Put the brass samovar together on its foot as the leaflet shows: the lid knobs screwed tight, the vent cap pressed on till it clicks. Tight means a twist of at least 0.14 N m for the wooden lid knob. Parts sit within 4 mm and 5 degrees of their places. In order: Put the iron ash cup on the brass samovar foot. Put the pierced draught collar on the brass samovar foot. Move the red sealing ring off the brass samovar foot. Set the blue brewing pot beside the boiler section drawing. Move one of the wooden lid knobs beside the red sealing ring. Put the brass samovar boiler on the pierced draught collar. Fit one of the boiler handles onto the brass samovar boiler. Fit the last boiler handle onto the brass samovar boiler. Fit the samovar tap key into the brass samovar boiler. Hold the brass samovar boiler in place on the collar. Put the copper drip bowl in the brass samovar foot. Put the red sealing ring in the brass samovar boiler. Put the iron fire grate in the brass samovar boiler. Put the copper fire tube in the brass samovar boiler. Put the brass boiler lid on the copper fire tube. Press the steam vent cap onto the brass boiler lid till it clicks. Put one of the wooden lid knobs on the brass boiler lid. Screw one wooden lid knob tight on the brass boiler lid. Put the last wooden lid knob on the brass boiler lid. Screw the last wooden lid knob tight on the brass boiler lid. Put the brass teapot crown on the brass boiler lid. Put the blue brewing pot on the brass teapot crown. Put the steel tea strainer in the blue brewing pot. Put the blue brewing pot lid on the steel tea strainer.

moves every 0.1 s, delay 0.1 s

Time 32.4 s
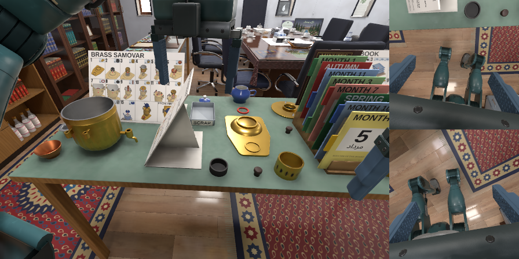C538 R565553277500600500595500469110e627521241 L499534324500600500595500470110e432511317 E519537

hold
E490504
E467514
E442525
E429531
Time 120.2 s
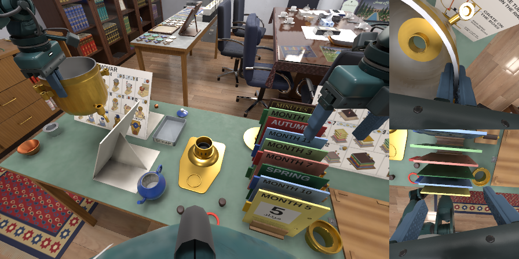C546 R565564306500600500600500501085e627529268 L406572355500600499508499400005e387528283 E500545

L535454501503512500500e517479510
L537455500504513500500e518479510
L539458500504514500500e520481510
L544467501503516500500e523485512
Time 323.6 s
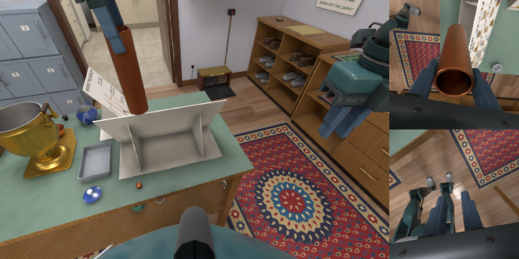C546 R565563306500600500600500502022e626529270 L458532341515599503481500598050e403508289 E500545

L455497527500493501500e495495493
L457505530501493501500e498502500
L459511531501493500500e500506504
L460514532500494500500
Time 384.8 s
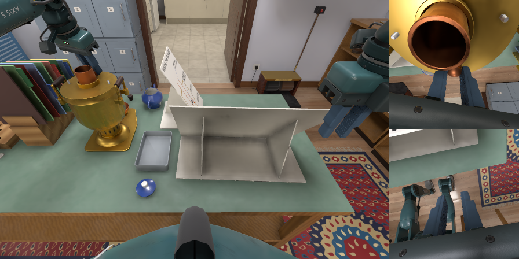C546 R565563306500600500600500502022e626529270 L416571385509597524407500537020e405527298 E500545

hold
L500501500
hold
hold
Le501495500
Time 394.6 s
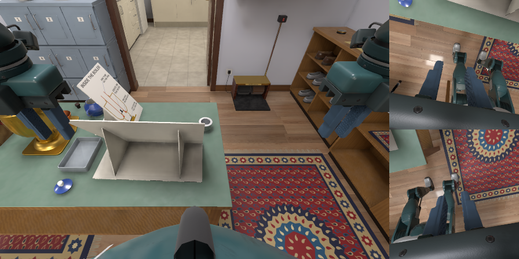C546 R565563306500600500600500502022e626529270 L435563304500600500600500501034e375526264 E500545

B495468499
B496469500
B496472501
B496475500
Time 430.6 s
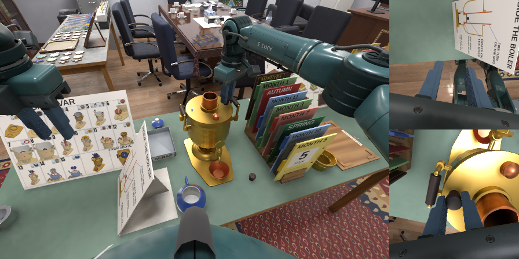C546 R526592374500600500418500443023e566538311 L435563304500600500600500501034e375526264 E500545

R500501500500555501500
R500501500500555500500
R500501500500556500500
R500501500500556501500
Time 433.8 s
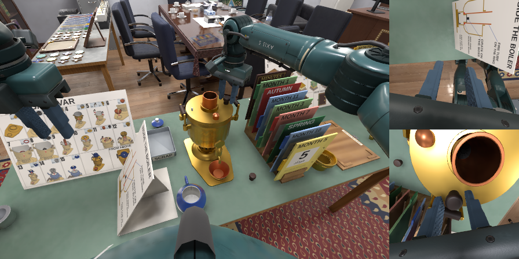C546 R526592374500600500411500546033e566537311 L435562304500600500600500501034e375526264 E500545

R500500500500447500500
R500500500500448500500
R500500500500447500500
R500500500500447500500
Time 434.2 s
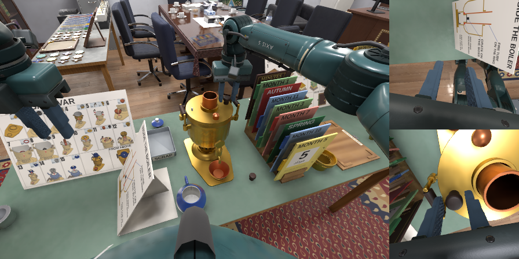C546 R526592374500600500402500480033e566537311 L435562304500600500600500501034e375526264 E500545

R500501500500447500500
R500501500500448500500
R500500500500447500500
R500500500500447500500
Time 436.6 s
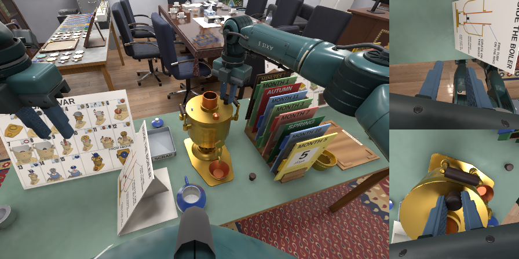C546 R526592374500600500568500427023e567538311 L435562304500600500600500501034e375526264 E500545

R500502500500553500500
R500502500500553500500
R500502500500553500500
R500502500500553500500
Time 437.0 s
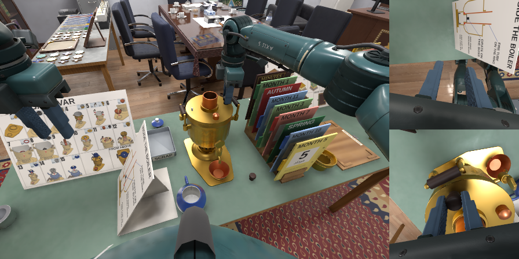C546 R526592374500600500497500400023e567538311 L435562304500600500600500501034e375526264 E500545

R500502500500553500500
R500502501500553500500
R500502501500553501500
R500502501500553501500
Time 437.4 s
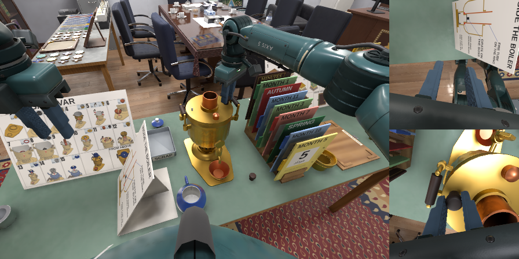C545 R526592374500600500421500438023e566538311 L435562304500600500600500501034e375526264 E500545

R500501500500553500500
R500501500500552500500
R500501501500552501500
R500501501500553501500
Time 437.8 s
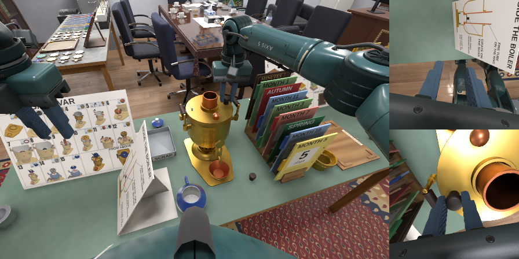C546 R526592374500600500400500501023e567538311 L435562304500600500600500501034e375526264 E500545

R500501501500554500500
R500501500500553500500
R500501500500553501500
R500501500500553501500
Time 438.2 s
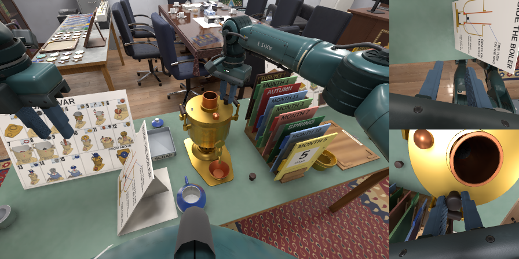C546 R526592374500600500430500571023e566538311 L435562304500600500600500501034e375526264 E500545

R500501500500553500500
R500501500500552500500
R500501500500553500500
R500501500500553500500
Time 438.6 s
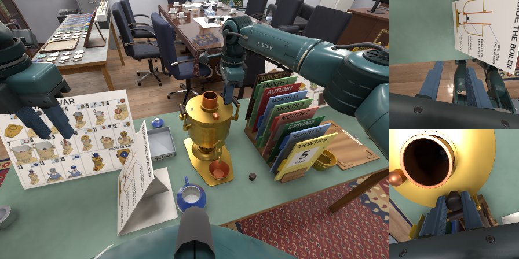C546 R526592374500600500500500600023e566538311 L435562304500600500600500501034e375526264 E500545

R500501500500549500500
R500501500500531500500
R500501500500512500500
hold
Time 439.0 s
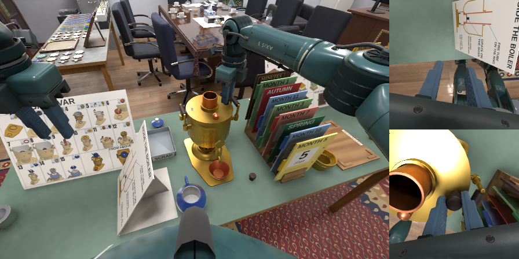C546 R526592374500600500562500579023e566538311 L435562304500600500600500501034e375526264 E500545

hold
R500501500500499500515
R500501500500499500510
hold
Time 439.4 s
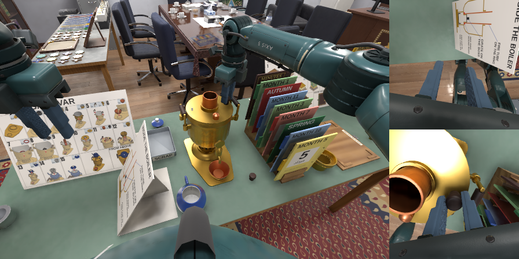C546 R526592374500600500562500578025e566538311 L435562304500600500600500501034e375526264 E500545

hold
R500499500500496500500
R500499500500479500500
R500499500500459500500
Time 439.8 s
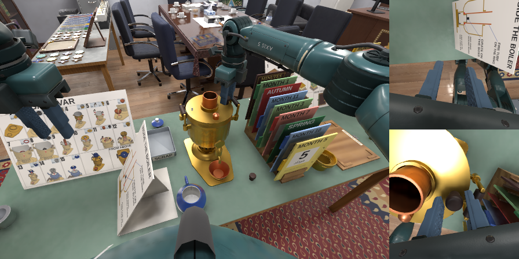C546 R526592374500600500560500580033e566538311 L435562304500600500600500501034e375526264 E500545

R500500500500449500500
R500500500501448500500
R500500500501447500500
R500500500500447499500
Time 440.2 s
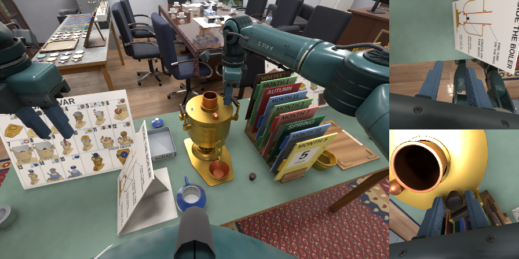C546 R526592374500600500498500600033e567538311 L435562304500600500600500501034e375526264 E500545

R500500500500448499500
R500500500500447500500
R500500500500447500500
R500500500500447500500
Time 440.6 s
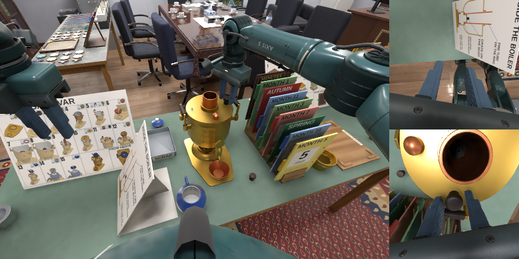C546 R526592374500600500428500569033e567538311 L435562304500600500600500501034e375526264 E500545

R500500500500448500500
R500500500500448500500
R500500500500447499500
R500500500500447499500
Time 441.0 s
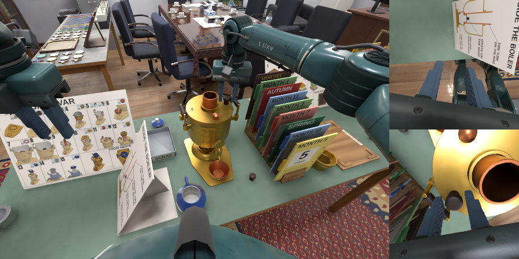C546 R526592374500600500400500499033e567538311 L435562304500600500600500501034e375526264 E500545

R500500500500447500500
R500500500500447500500
R500501500500447500500
R500500500500447500500
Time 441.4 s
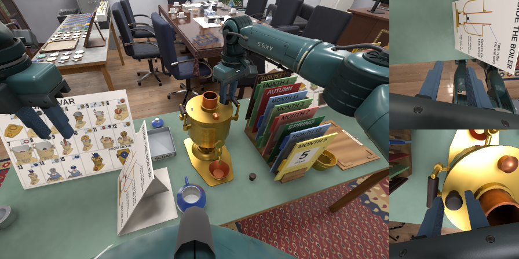C546 R526592374500600500430500429033e566538311 L435562304500600500600500501034e375526264 E500545

R500500500500447500500
R500500500500448500500
R500500500500448500500
R500500500500447500500
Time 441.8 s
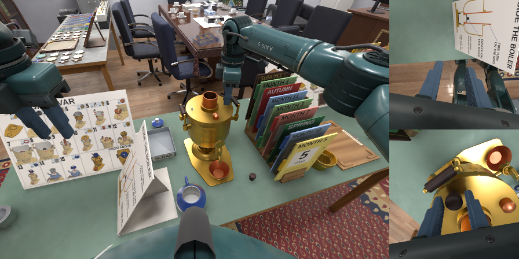C546 R526592374500600500500500400033e566538311 L435562304500600500600500501034e375526264 E500545

R500500500500447500500
R500500500500448500500
R500500500500448500500
R500500500500450500500
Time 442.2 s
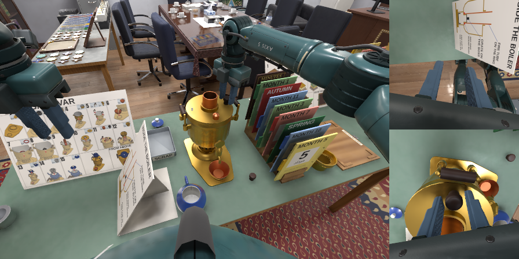C546 R526592374500600500570500428033e567538311 L435562304500600500600500501034e375526264 E500545

R500500500500469500500
R500500500500489500500
hold
R500500500500500500468
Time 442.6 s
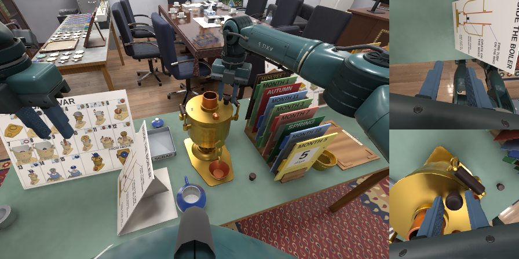C546 R526592374500600500595500468033e567538311 L435562304500600500600500501034e375526264 E500545

hold
hold
hold
R500500500500504500500
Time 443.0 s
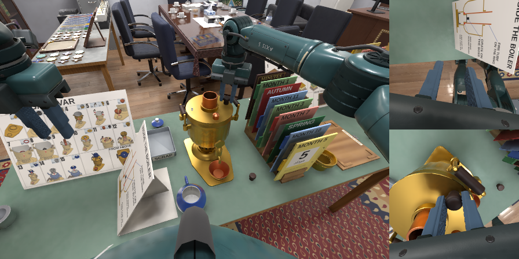C546 R526592374500600500595500468023e567538311 L435562304500600500600500501034e375526264 E500545

R500500500500522500500
R500501500500541500500
R500501500500550500500
R500501500500552500500
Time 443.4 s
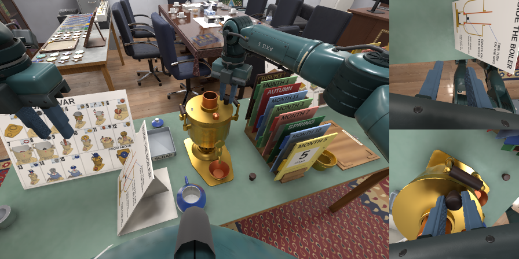C546 R526592374500600500581500441023e567538311 L435562304500600500600500501034e375526264 E500545

R500501500500553500500
R500501500500553500500
R500501500500553500500
R500501500500553500500
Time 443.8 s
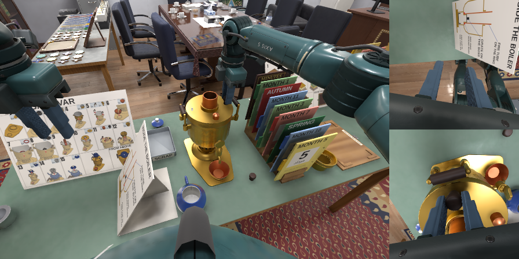C546 R526592374500600500517500401023e567538311 L435562304500600500600500501034e375526264 E500545

R500501500500552500500
R500501500500553501500e501496500
R500501500500553501500
R500501500500553500500
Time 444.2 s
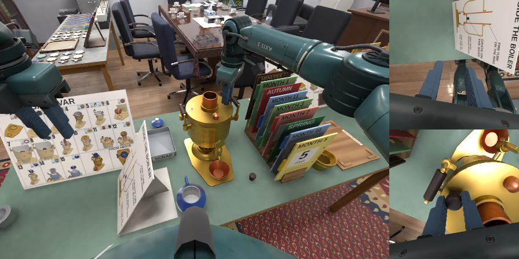C546 R526592374500600500442500418023e566538311 L435562304500600500600500501034e375526264 E500545

R500501500500553500500
R500501500500553500500
R500501500500552501500
R500501500500553501500
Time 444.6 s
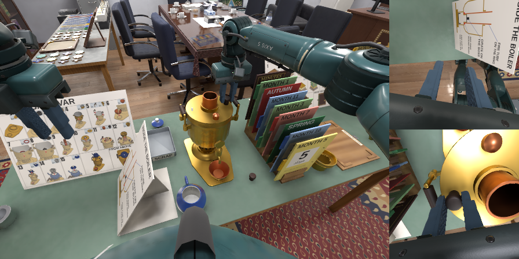C546 R526593374500600500400500492023e566537311 L435562304500600500600500501034e375526264 E500545

R500501500500553501500
R500501500500553501500
R500501500500553501500
R500501500500552501500
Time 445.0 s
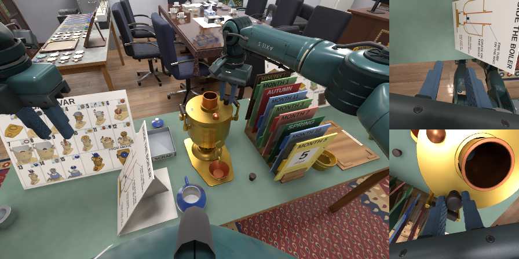C546 R526593374500600501418500557023e567537311 L435562304500600500600500501034e375526264 E500545

R500501500500552501500
R500501500500553501500
R500501500500553500500
R500501500500553500500
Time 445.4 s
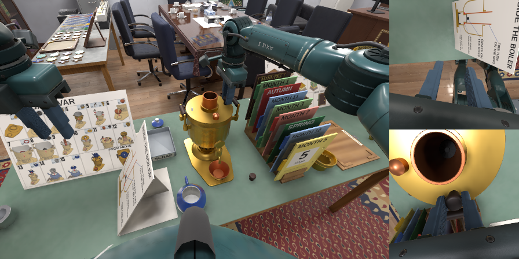C546 R527593374500600500481500598023e567537311 L435562304500600500600500501034e375526264 E500545

R500501500500553500500
R500501500500549501500
R500501500500531501500
R500501500500512500500
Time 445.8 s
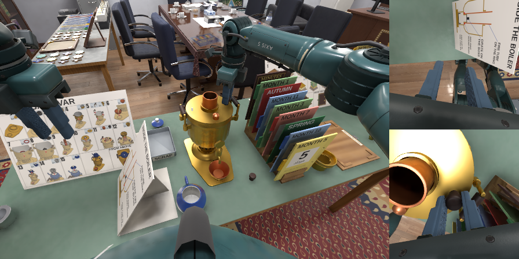C546 R527593374500600500559500581023e567537311 L435562304500600500600500501034e375526264 E500545

hold
hold
R500501500500500500515
R500501500500500500509
